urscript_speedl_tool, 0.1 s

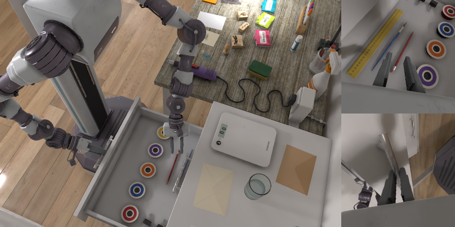R -289 1243 483, 85 51 -11, -49 85 19, 11. L 36 1208 472, 4 73 -68, -99 10 5, 30. Camera 1268, 0 87 49, 100 -1 0

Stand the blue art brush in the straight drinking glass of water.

speedl(in_tool([0.000, 0.000, 0.000, 0.00, 0.00, 0.00]), a=5) # right
rq_move(255) # right
speedl(in_tool([-0.004, -0.030, 0.050, 0.00, 0.00, 0.00]), a=5) # left
rq_move(181) # left
